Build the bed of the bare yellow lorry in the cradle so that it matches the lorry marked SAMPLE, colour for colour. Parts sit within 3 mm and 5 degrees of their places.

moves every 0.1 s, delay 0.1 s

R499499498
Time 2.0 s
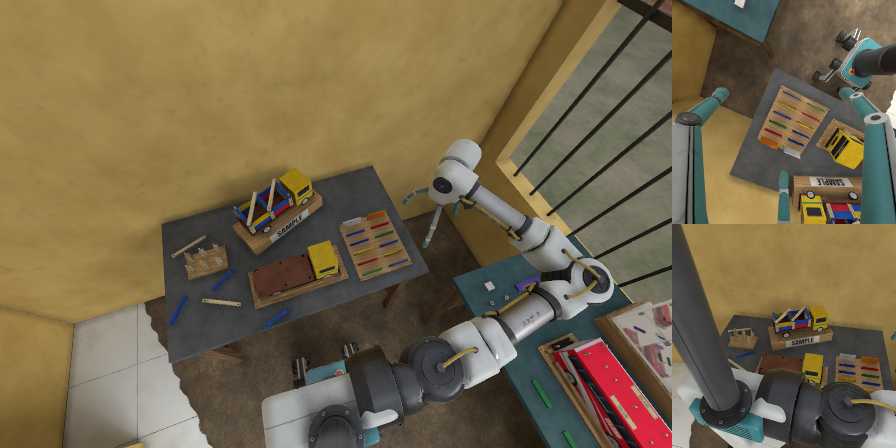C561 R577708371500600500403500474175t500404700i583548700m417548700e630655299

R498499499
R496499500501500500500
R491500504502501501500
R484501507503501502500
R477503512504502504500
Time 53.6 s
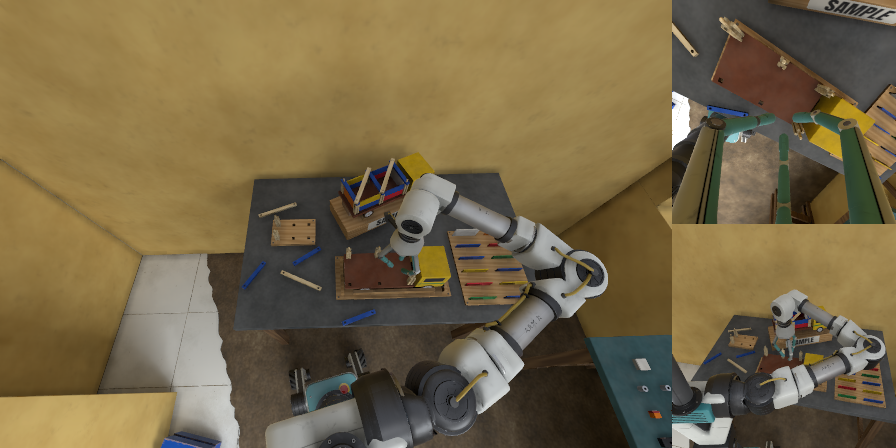C561 R545706332505600500600495505030t500479699i519511700m482510699e625651301

R437500524
R438504524501501502500
R438506524e452497538
R438507524e452497534
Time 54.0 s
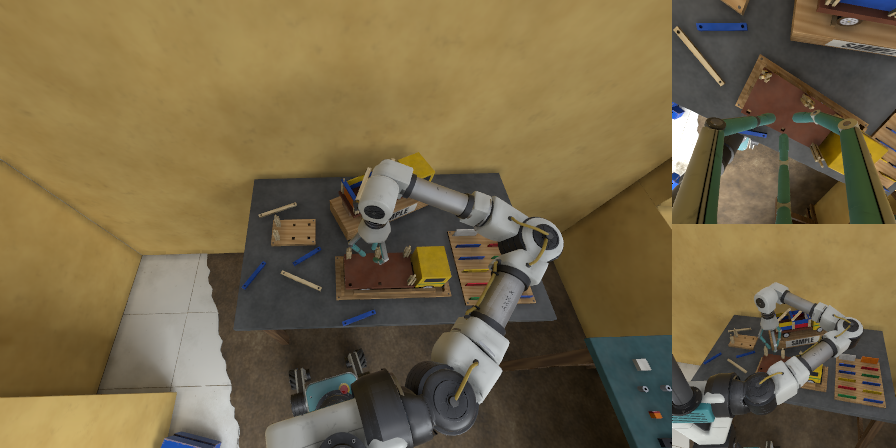C561 R524707340504600499600496505030t500479699i519511700m482510699e608648319

R438507524e450496531
R438508524501500501500
R438508524501501502500
R438507524
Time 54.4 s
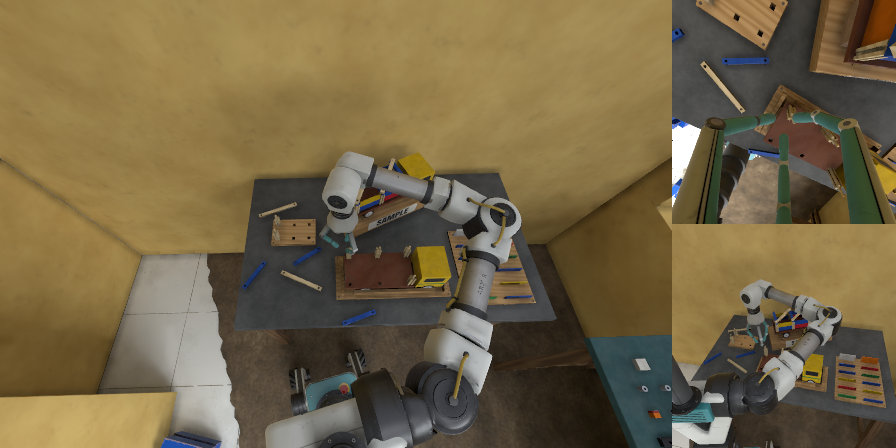C561 R504710349504600500600497504030t500479699i519511700m482510699e590647331

R438507524
R438507523
R439508523501500501500
R439509524501500502500
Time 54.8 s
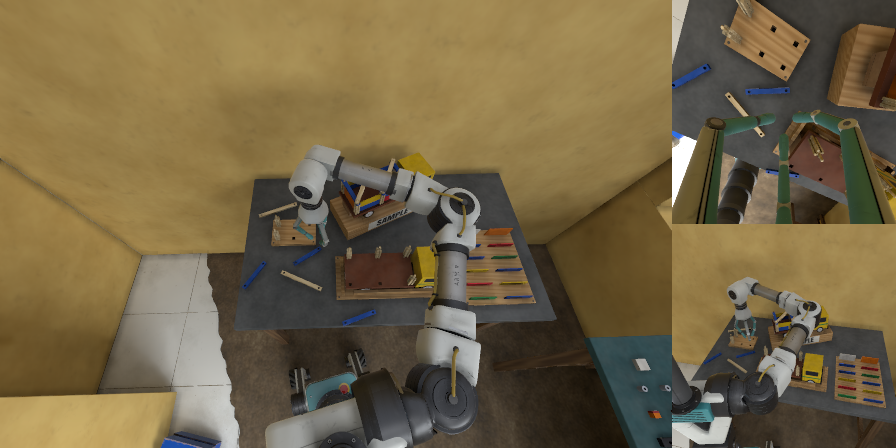C561 R483713358502600499600498503030t500479699i519511700m482510699e570648338

R439510524
R439512524
R440514523
R442517522501501501500
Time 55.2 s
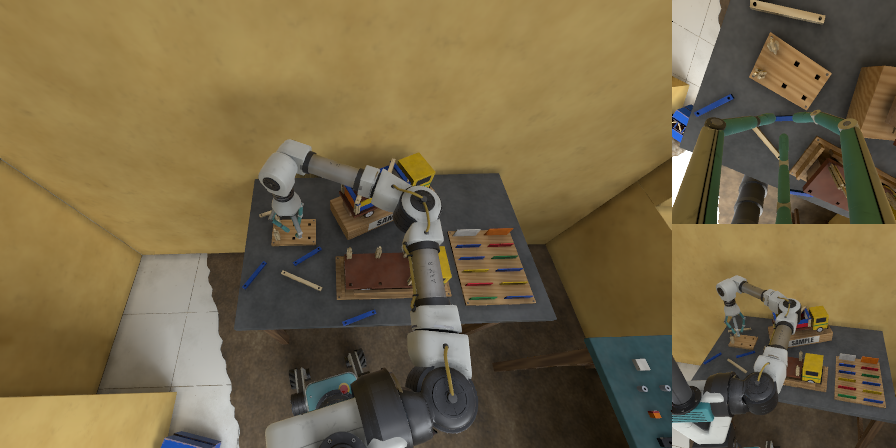C561 R462717366501600499600499503030t500479699i519511700m482510699e549649341

R450520519
R461522515
R475521509
R486517504
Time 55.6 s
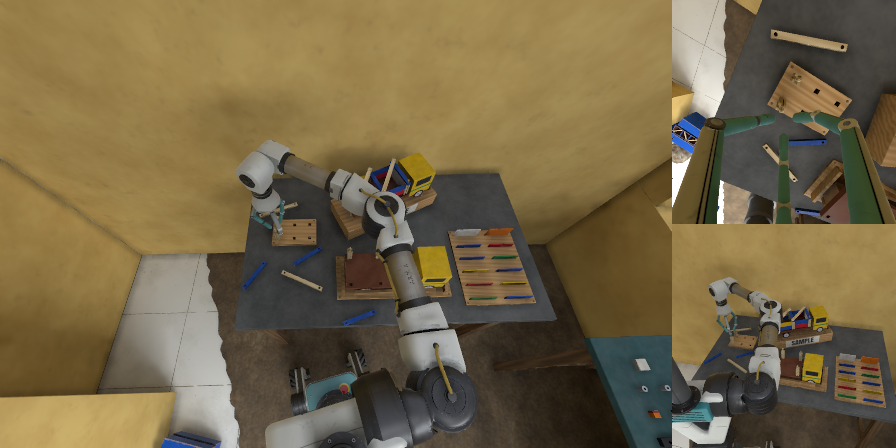C561 R447724373501600499600499503030t500479699i519511700m482510699e530653339

R494511501
R499506500
hold
hold
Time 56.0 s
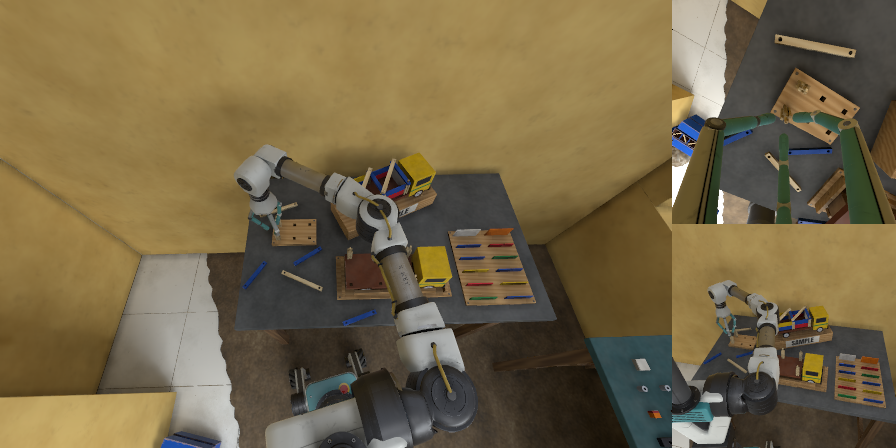C561 R444728374500600500600500503030t500479699i519511700m482510699e526655339

hold
R499505499
R499512499
R499523499
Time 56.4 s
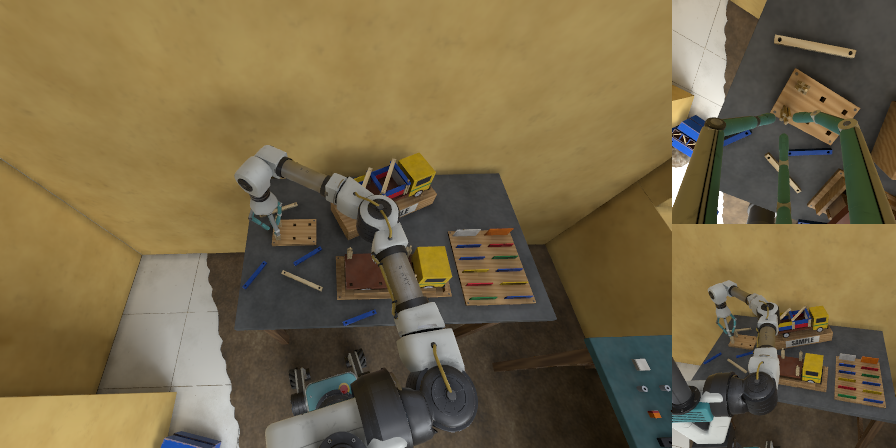C561 R444729374500600500600500503030t500479699i519511700m482510699e526656339

R499528498t500503500i497498500m502499501
R500526498t500508500i492496500m506497501
R500519498t500501500i498499499m501500500
R500510499t500506498i492496497m508496497
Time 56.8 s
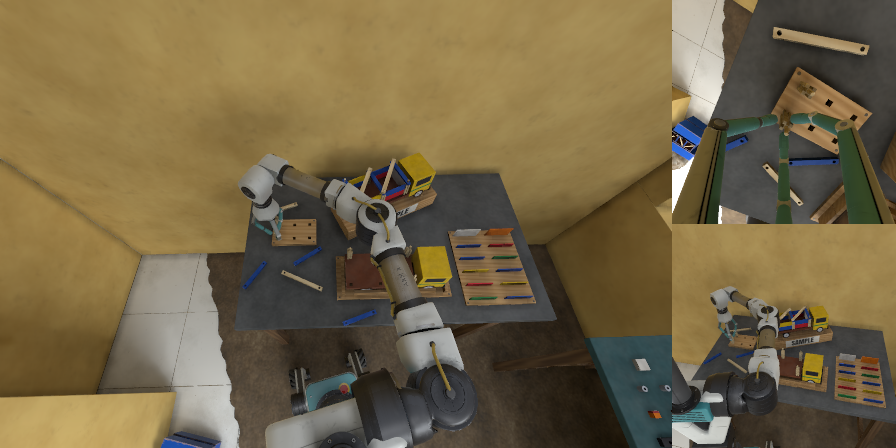C561 R444738374500600500600500503020t500484699i514508700m485509700e526660339

Rt500502500i497499500m503498500
Rt500504501i502501501
Rt500502501i502502501m498502501
Rt500501500i497499499m503499499
